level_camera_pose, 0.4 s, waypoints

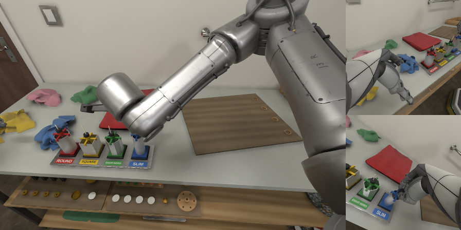R -124 381 391, -4 100 4, 4 -4 100, 9, tips 16 38 134, 25 63 135, 6 63 135, -12 47 60. L -622 389 354, 48 87 -15, -30 0 -96, 104, tips 9 10 133, 25 -112 135, 7 -113 135, -11 -113 131. Base. Head -15 40. Camera 536, 0 64 77, 100 0 0
R469595348496600504504496600009t500500500i500500500m500500500r500500500 L345597339548587485470500404104t500500500i500500500m500500500r500500500 B500500500 E500500

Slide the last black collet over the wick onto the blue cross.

R469598348496600504504496600000t496510497i499495498m501496498 L345597338
